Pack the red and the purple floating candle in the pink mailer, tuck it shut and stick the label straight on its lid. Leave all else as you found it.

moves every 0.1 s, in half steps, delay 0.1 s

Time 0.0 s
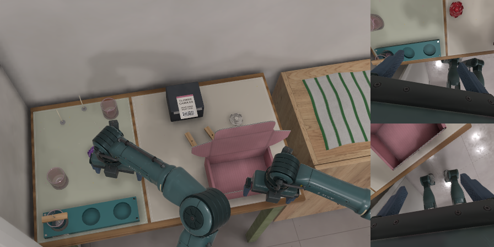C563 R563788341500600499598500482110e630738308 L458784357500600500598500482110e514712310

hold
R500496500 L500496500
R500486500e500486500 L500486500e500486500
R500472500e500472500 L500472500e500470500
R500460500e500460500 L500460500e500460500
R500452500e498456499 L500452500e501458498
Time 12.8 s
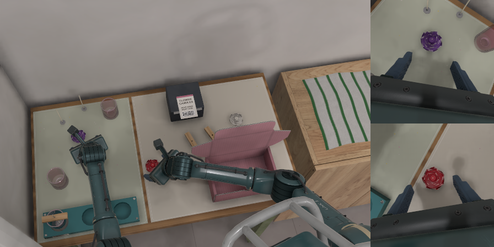C563 R481830379459585533563500578081e576776344 L420830401469579553586500551080e459782300

R486500484500496500500 L484502474500494500500 B503502490
R482500478500494500500 L478502467500494500500 B504502486
R481502475500492500500 L474500461500494500500 B504502483
R478500472500492500500 L473500457500492500500 B505503481
R475500472500492500500 L472500455500492500500 B505503481
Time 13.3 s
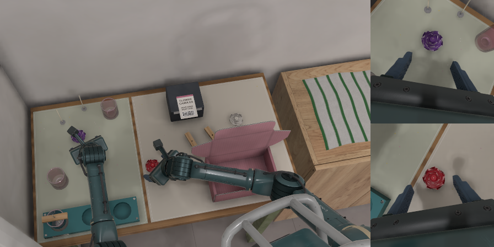C563 R481830379459585533562500578081e576776343 L420830400468579553586500552080e456785298

R476500475500494500500 L470502457500492500500 B505503482
R481500477500494500500 L476502464500494500500 B504502484
R486500482 L482498474500496500500 B503502487
R491500490500496500500 L489500483 B502501492
R496500494500498500500 L495500492500498500500
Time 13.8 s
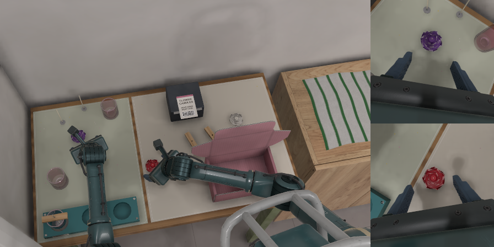C563 R481830379459585533563500578081e575776342 L420830401469579553586500551080e452788298

L499500497
hold
hold
hold
R497510503500500500497 L492504510500498500497
R495520507 L485510518500496500500
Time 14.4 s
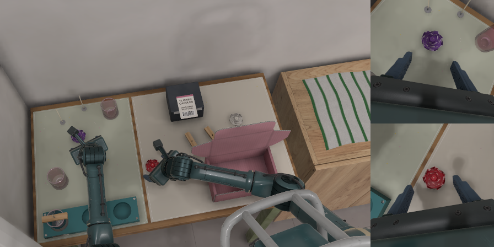C563 R480830379459585533563500578081e575776341 L420830400468579553586500552080e452789298

R493524508500500500497 L481512523502496501500
R495522509 L480512525501496503497
R496512505500500500497 L481512523499496502500
L481512523500496500497
R499500502500500500497 L479512522502496501500
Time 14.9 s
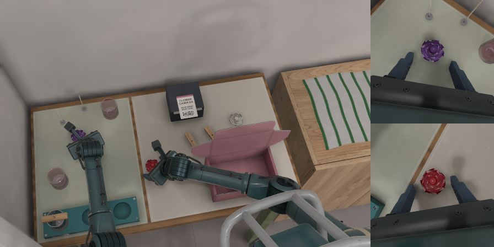C563 R479835381459585533563500578072e572776339 L415833406466578552584500555074e454784305

L482510521502496501497
R500500500500500500497
L499500504500498500497
R500500500500500500497
L500500500500500500497
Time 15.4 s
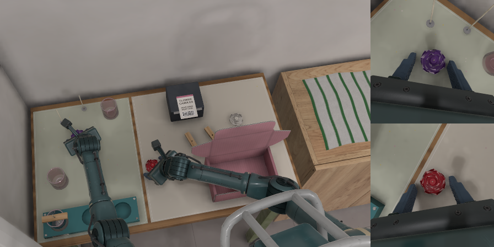C563 R479835381459585533563500578066e572776339 L411835410464578552582500557065e456780312

R500500500500500500497
L500500500500500500497
R500500500500500500497
L500500500500500500497
R500500500500500500497
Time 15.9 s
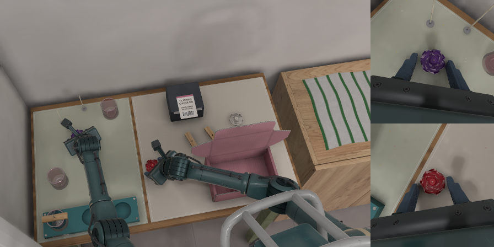C563 R479835381459585533563500578057e572776339 L412835410464578551582500557059e456780312

L500500500500500500497
R500500500500500500497
L500500500500500500497
R500502500500500500497
hold
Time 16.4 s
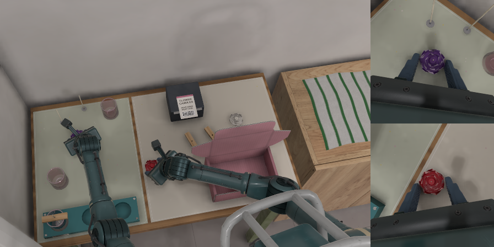C563 R479835381459585533563500578052e572776339 L412835410464578551582500557053e456780312

hold
R503498499 L500498500
R508484495 L505486491
R518466485500502500500 L516468478
R533442474501504503497 L534450464
R552428463501508503500 L552438451500502500500
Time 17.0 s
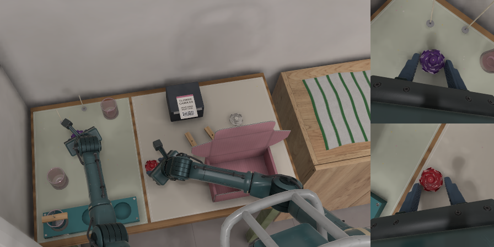C563 R481832379459585533563500578049e575777341 L413832408464578551582500557052e455783308

R573432456501516503497 L578450448498504499500
R578446456503522503497e572512513 L587472455496506499500
R549472475504516501497 L556490475
R515494493500506500497
R498502499498500499497
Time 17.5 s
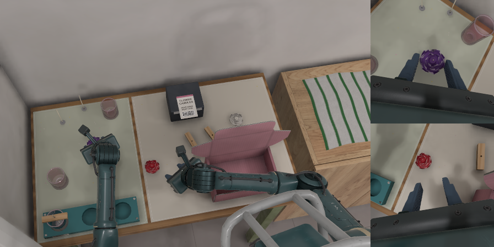C563 R497816370462583541573500569042e592779345 L430821397466579552584500555052e454791295

R497500501500500500497
R500500500500500500497
R500500500500500500497
R500500500500500500497
R500500500500500500497
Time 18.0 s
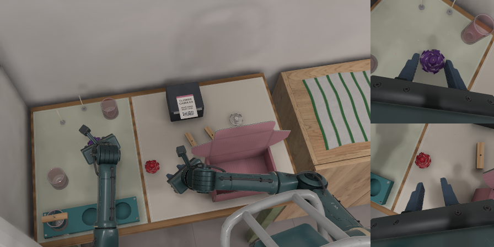C563 R497816370462583541573500569034e592779345 L430821397466579551584500555052e454791295

R500500500500500500497
R500500500500500500497
R500500500500500500497
R500500500500500500497
R500500500500500500497
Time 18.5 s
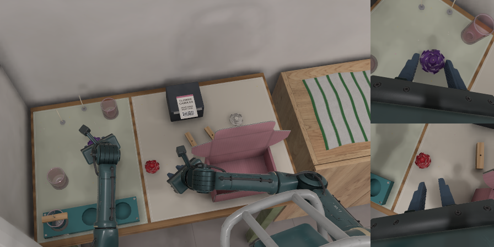C563 R497816370462583541573500569027e592779345 L430821397466579551584500555052e454791295

R500500500500500500497
R500500500500500500497
R500500500500500500497
R500500500500500500497
R500500500500500500497
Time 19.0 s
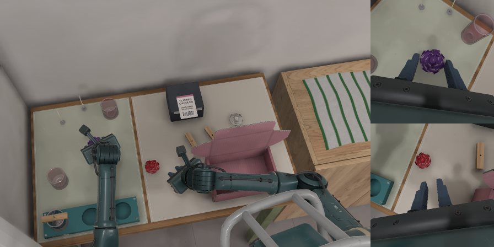C563 R497816370462583541573500569019e592779345 L430821397466579551584500555052e454791295

R500500500500500500497
R500500500500500500497
R500500500500500500497
R500500500500500500497
R500500500500500500497
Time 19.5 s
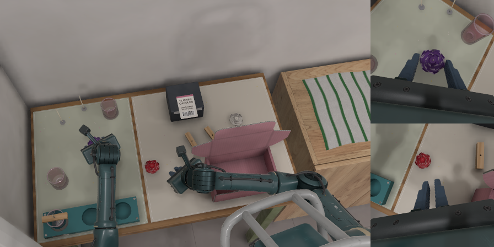C563 R497816370462583541573500569012e592779345 L430821397466579551584500555052e454791295

hold
R500500500500500500497
hold
R497500501500500500540
R492504505500498500540
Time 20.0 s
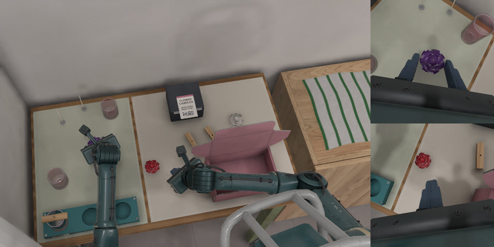C563 R497816370462583541573500569000e592779345 L430821397466579551584500555052e454791295

R482508508499494497540
R470514513497490497540
R462520518495488496540
R453526524495486496540
R451532525496486494540
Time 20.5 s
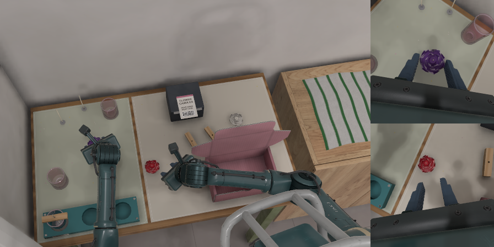C563 R491820373461585536568500573037e586778345 L430821397466579551584500555052e454791295

R461536520497492497534
R475536516498496499500
R485532512
R490522509
hold
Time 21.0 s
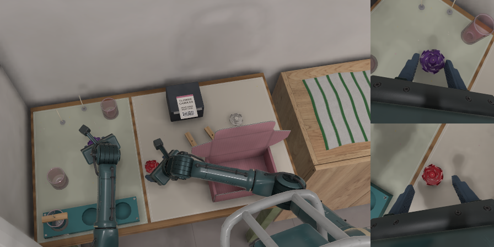C563 R482828378461587531563500578078e575776342 L430821397466579551584500555052e454791295

hold
R500500500
hold
R498504499500500500497 L500500500500500500497
R494512504
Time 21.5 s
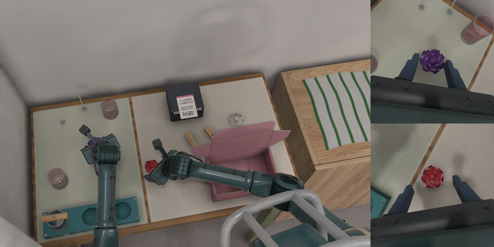C563 R481830378461587531563500578080e574776341 L430821397466579551584500555052e454791295

R488522510501500498497
R485526512500500500497
R488522510500500500497
R494514506500500500497
R497504501502500501497
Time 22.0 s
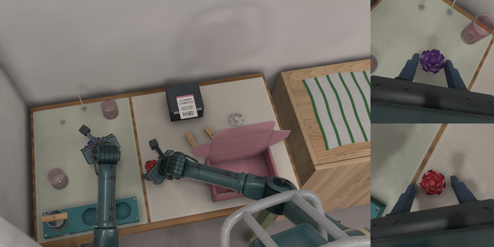C563 R478836381461587531563500578071e569775339 L430821397466579551584500555052e454791295

R501500498500500500497
R502500501500500500497
R499500502500500500497
R500500500500500500497
R500498500500500500497
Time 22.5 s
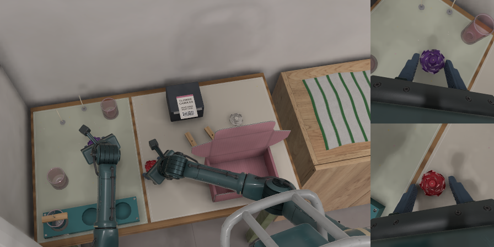C563 R478836381461587531563500578065e568775338 L430821397466579551584500555052e454791295

R500500500500500500497
R500500500500500500497
R501500498500500500497
R500500500500500500497
R500500500500500500497
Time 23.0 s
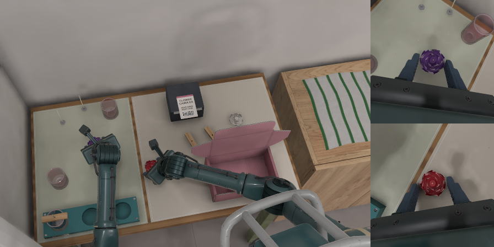C563 R478836381461587531563500578058e569775338 L430821397466579551584500555052e454791295

R500500500500500500497
R500500500500500500497
R500500500500500500497
hold
R500500500500500500497
R503496499
R509482493
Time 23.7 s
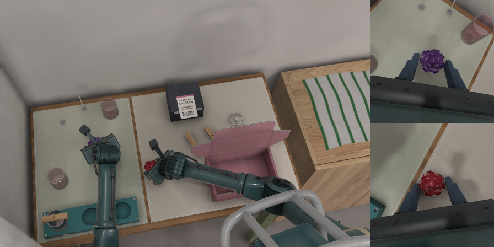C563 R478836381461587531563500578052e568775338 L430821397466579551584500555052e454791295

R518462485 L505498498
R537442475500504500500e557502531 L520496492
R555430465502508501500 L541494485498502499500
R577434458501514503500 L569492474498506499500
R590444456501522503500 L591488465496508499500
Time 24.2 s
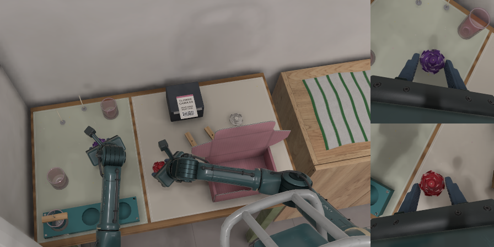C563 R488822374462586534566500575052e580776344 L436820395467579551584500554052e455793294

R597452454503526503500 L605486461496508499500
R599456455503526503500 L608486460496506499500
R605462461501526503500e577512500 L610486459496506499500
R611470474502528501500e577506498 L609486458494508498500
R615484499500532500500e582506491 L608486460495508496500
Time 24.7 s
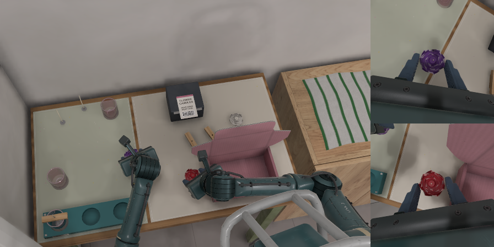C563 R515810363468584544581500558052e603781346 L465816384471581551588501548052e462799289

R618500521498532499500e588504487 L609486458497508497500
R616514538496532499500e589500483 L608484460496508499500
R613520547494530498500e585494482 L608486460496508499500
R606520549494528498500e580490480 L609484463496508499500
R598520546496526499500e569488480 L610484467494512498500
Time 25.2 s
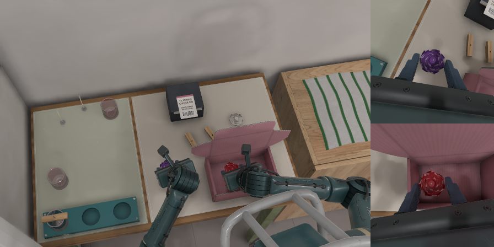C563 R546811371482585549594501533052e626781342 L494812373477583550591501541052e473803288

R577516534496522499500e551488482 L604482484497522497500
R549510522499514497500 L592484497499530497500
R523504513501508498500 L567488503498526499500
L543494505498518499500
L520498503501510498500
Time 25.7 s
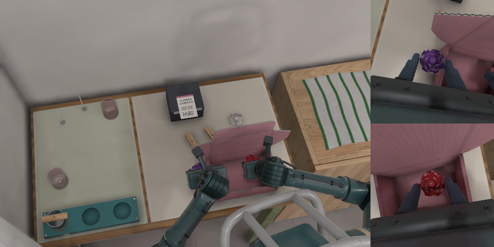C563 R560814378490586549598500519052e638779338 L517808370487585552597501523052e484803293

hold
hold
hold
R499516502
R499536504
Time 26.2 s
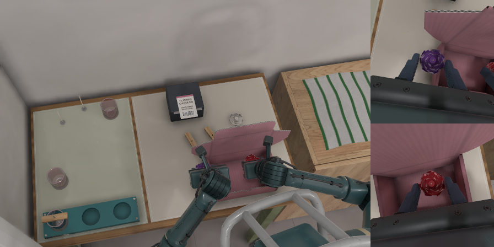C563 R560814378491586550598500519052e638779338 L519808370490585552598500519052e485803294

R499560504
R498572506500498500500
R498568506
R500554506
R501538503
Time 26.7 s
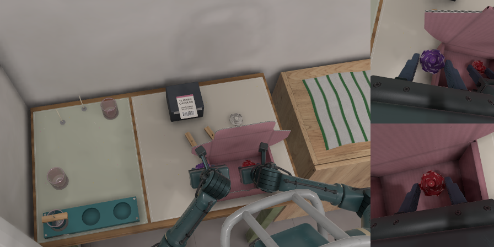C563 R560831379490586549598500520052e638783334 L519808370490585552598500519052e485803294

R501526498
R500514500
R500506500500500500512
L499500502
hold
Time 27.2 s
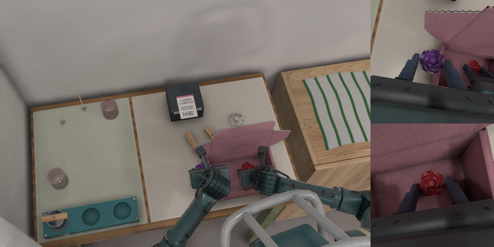C563 R560835379490586550598500520060e637785333 L519808370490585552598500519052e485803294

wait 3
R500498500
R500480500e502490511
R501454498
R504424482
R510404467497502501497
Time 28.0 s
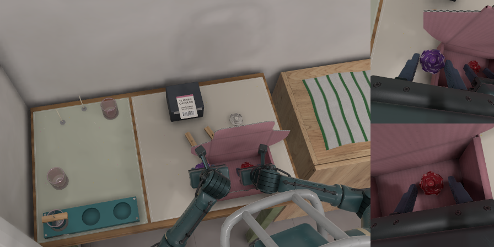C563 R560831379490586549598500520064e638783334 L519808371490585552598500519052e485804294

R517404464489506507500
R527418472478512513497e527470508 L504500501
R532440488467520520497e530470505 L518502504
R533458503460524524497 L537506509
R535466510456526527497 L564510517
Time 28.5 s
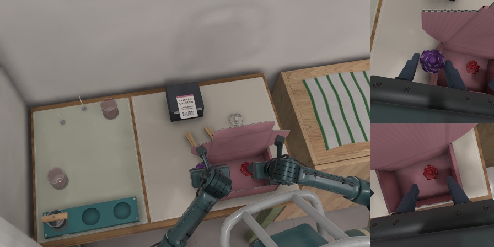C563 R566808372486592538599511510058e644777336 L521808371490585552598500519052e486803295

R535466510456526527497 L584516522e552486527
R533468510458526527496 L586530520
R533466510458526527500 L576548519
R531466509456524527497 L546566514500500500500
R530464511456524527500 L518578509
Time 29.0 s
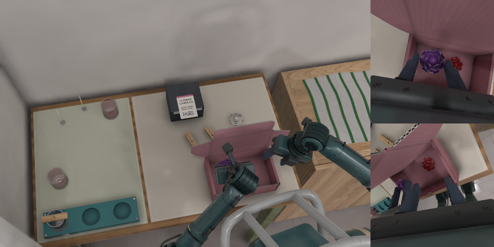C563 R575799375468594505592533478051e652772334 L541815376490585552598500519052e498801299

R530462511456526527497 L501574504
R532462512458526527500 L497562501
R532462512458524527497 L499544502
R531460513456524527500 L500528500
R529460515456526527497 L500514500
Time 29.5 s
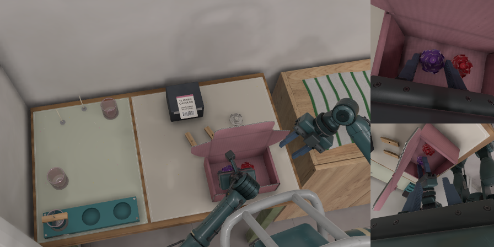C563 R583789378443580480573538443042e655770332 L543833377490585552598500519052e499803295

R528462517458526527500 L498504499500500500512
R519466524458526527497
R506470532458526527500
R488476540461528526497
R475482546461530524500 L502496501
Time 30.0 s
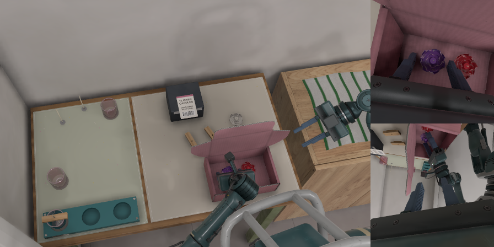C563 R589779384419551470547524415036e654771332 L543834377490585552598500519064e499804295

R470486547464528523500 L502478501
R474490542469524521497 L501456498
R480494531477518517500 L503428480e500496511
R486496521485512512500 L503410461500502500496e499496508
R494498511492506504500 L490406458498512499500e487498506
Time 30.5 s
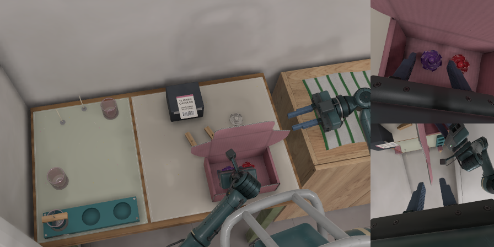C563 R583775395406525479523503403030e648775335 L543825376490585552598500519064e499803296

L471416464499524497497e468498506
R500500500500502500500 L444436484497538497500
R498500499 L425454503497548497497
L415460512498554495500
L415460512498556495497
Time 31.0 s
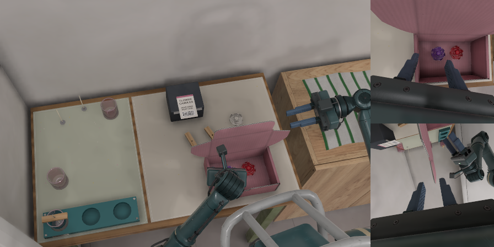C563 R582775397404522481519500402030e647776334 L533805369506586551600497493055e487802297

L417458512498556495500
L419460511498556495497
L434466512500556494500
L450472514505554493497
L474480520509554493500
